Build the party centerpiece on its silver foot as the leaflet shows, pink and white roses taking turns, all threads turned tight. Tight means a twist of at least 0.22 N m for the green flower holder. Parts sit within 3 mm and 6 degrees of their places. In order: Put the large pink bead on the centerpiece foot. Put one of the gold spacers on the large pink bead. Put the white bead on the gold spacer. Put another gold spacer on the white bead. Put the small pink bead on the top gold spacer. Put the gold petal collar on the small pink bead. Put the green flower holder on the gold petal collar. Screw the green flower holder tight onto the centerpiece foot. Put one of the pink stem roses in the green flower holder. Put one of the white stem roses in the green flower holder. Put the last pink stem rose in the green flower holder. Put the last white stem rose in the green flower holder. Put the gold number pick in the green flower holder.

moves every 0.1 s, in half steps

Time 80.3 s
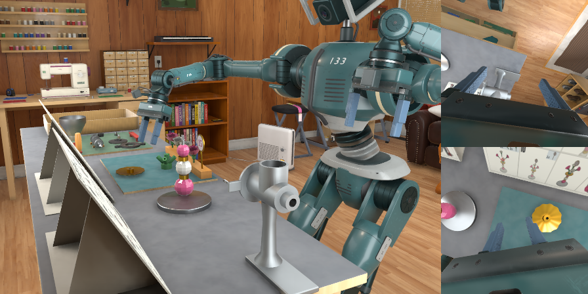C514 R434581594477592469421501561047e495524668 L576544470482598490551500414110e651520454

R411564575502530502500
R421568563502524500500
R447564541500516500500
R473556520500510502500e488510482
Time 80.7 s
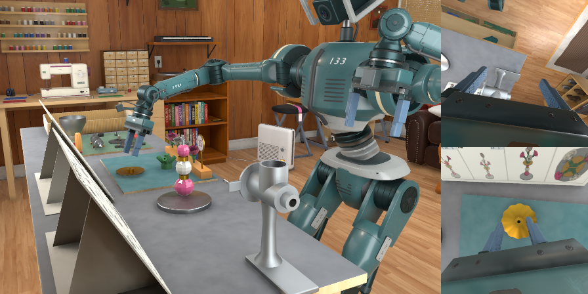C514 R418595607472592474433501574047e493528665 L576544470482598490551500414110e651520454

R491532504
R498510498
R500502500
hold
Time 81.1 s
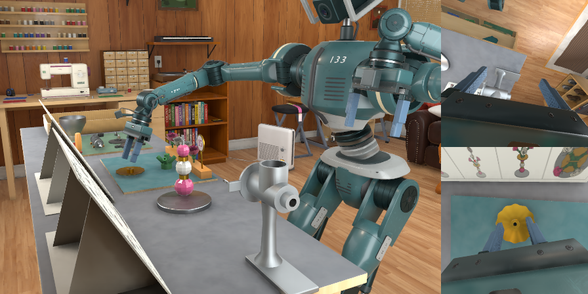C514 R417599608471592475435500576047e492528664 L576544470482598490551500414110e652519454

R500504500500500500493
R502520500498500500500
R504538497
R504542499
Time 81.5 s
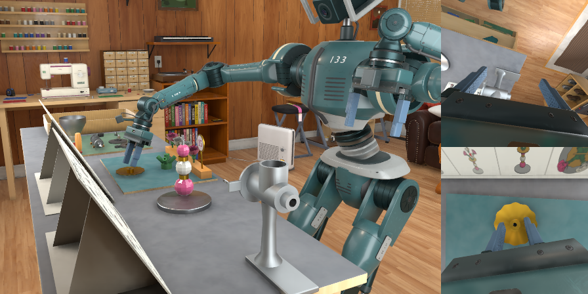C514 R417605608470592474435500576040e492530663 L576544470482598490551500414110e652519454

R502536500
R502520500
hold
R500500500
hold
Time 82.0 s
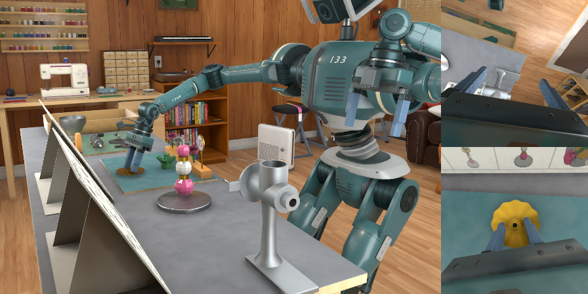C514 R418608608470592474435500576040e492531662 L576544470482598490551500414110e652519454

R498500500500500500460
hold
R500500500
hold
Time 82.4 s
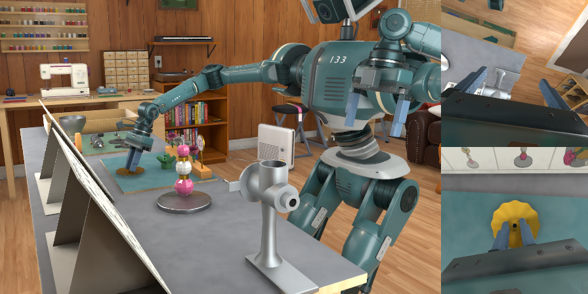C514 R417608608470592474435500576022e492531662 L576544470482598490551500414110e652519454

hold
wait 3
R504466497500498500500
R508430490500494500500
R524406468500488500500
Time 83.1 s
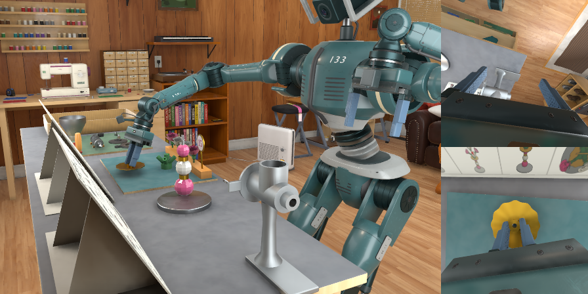C514 R418601607471592474433500574022e493529664 L576544470482598490551500414110e652519454

R542400446500480500500
R555406429500474500500
R565412417500470498500
R571424410500466498500
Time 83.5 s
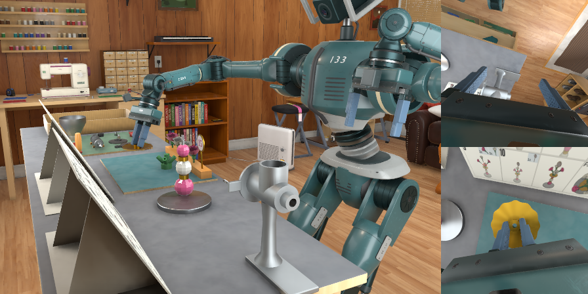C514 R429581593476592469421500561022e493524666 L576544470482598490551500414110e652519454

R574430405500464500500e485476477 Le500502500
R576436403500464500500e481474469
R578438402500464498500
R580444402500464498500
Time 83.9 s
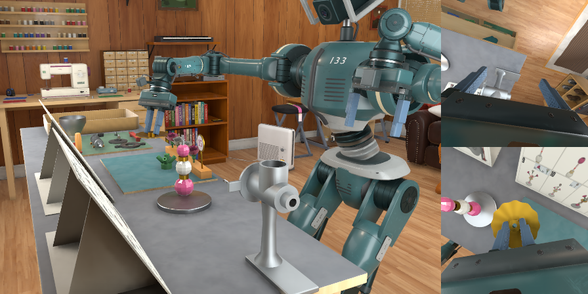C514 R446566573485592464407500538022e489519659 L576544470482598490551500414110e651520454

R579448400500466500500
R579454400500470500500
R578458402500472500500e477472429
R570468414500478498500
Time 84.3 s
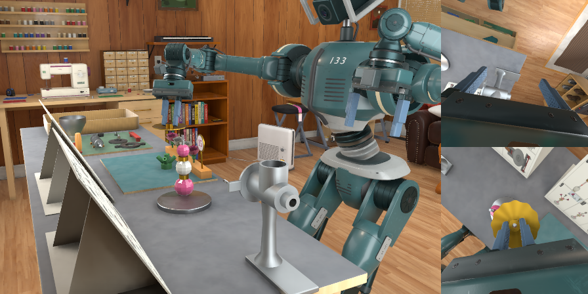C514 R463556551494592461401499515022e484514645 L576544470482598490551500414110e651520454

R555480431500486500500
R534500458498492500500
R516516480
R505514495
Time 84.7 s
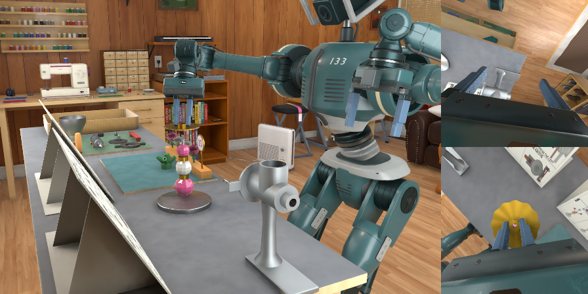C514 R471555541496592461400499508022e482513637 L576544470482598490551500414110e651520454

R502504498
hold
hold
R498510500
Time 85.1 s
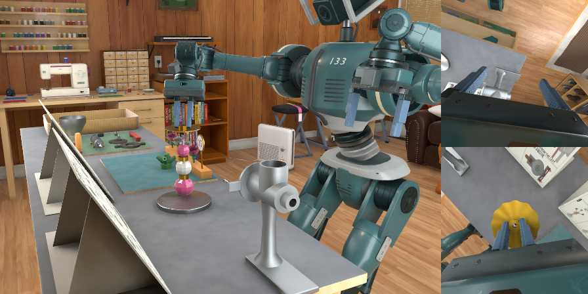C514 R471556541496592460400499508022e482513637 L576544470482598490551500414110e651520454

R498518500
R498520500
R498516500
R500512500
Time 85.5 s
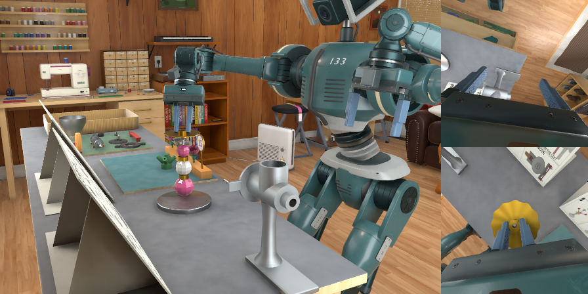C514 R471560541496592461400500508022e481515637 L576544470482598490551500414110e651520454

R500510500
hold
R500502502
hold
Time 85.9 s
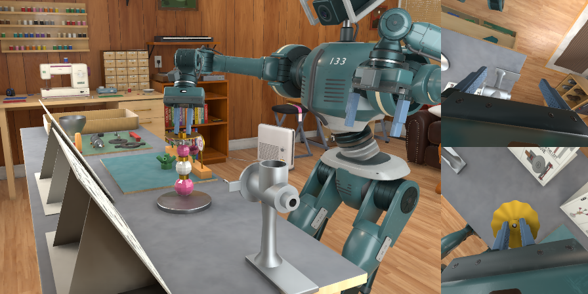C514 R471561541496592460400500508022e481516637 L576544470482598490551500414110e651520454

hold
R500514500
R500526500
R500528500
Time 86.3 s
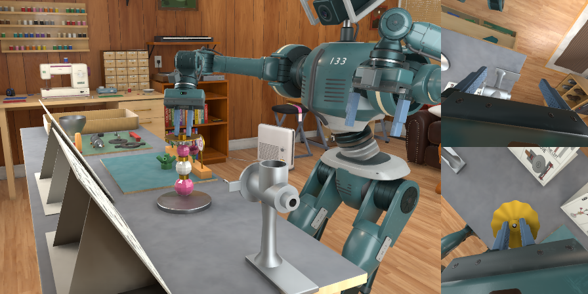C514 R471562541496591459400499508022e481516637 L577544470482598489551500414110e651520454

R500532500
hold
R498526500
R500504502502498500500
